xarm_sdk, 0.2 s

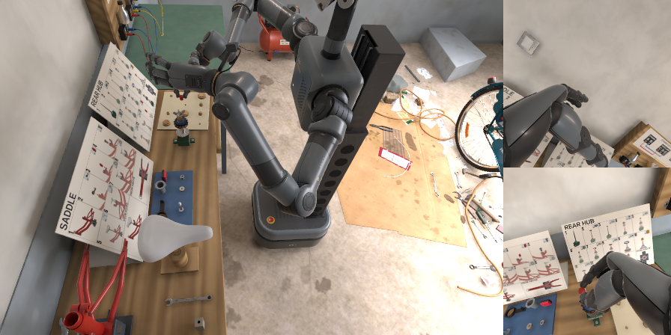R 568 -24 1051, 13 69 -71, 90 -38 -20, 0, tips 15 34 123, 24 57 125, 6 44 68, -13 41 61. L 545 171 1321, 39 -91 -16, -92 -38 -9, 96, tips 17 13 122, 29 -106 123, 6 -107 125, -18 -107 121. Base. Camera 420 868 1754, -10 -60 -79, -99 8 7
right.set_servo_cartesian([568.3, -23.6, 1050.9, -164.3, -42.1, 56.4])
right.set_gripper_position(0)
right.move_thumb(14.5, 34.2, 123.4)
right.move_index(24.4, 57.2, 125.3)
right.move_middle(5.6, 43.8, 68.3)
right.move_ring(-13.3, 41.0, 61.1)
left.set_servo_cartesian([544.6, 171.2, 1321.3, -151.0, -79.6, -96.4])
left.set_gripper_position(850)
left.move_thumb(16.9, 12.7, 121.9)
left.move_index(29.1, -106.0, 123.5)
left.move_middle(5.6, -106.9, 124.6)
left.move_ring(-18.0, -107.0, 121.0)
base.move(0.0, 0.0, 0.0)

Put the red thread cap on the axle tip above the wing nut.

right.set_servo_cartesian([571.0, -25.3, 1049.0, -164.0, -42.1, 56.3])
right.move_thumb(16.2, 39.0, 122.2)
right.move_index(24.4, 52.7, 124.0)
right.move_middle(5.6, 43.8, 67.5)
left.set_servo_cartesian([548.1, 169.4, 1319.9, -152.1, -79.6, -95.3])
left.move_thumb(16.8, 12.6, 122.0)
base.move(-0.1, 0.0, -0.1)
